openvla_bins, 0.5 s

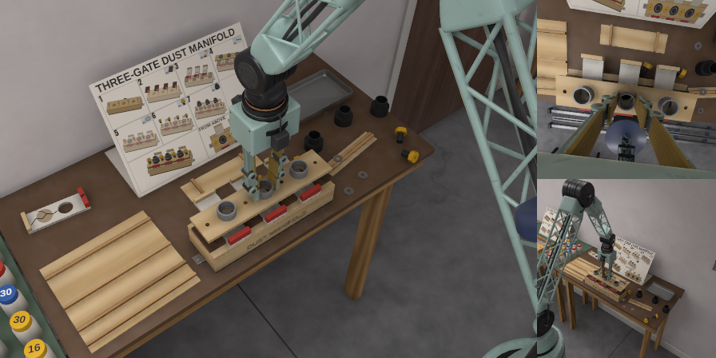R -11 12 1265, -2 64 77, 80 -45 39, 43. Camera 1117, 1 -64 -77

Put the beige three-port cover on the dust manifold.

128 141 144 128 128 128 49
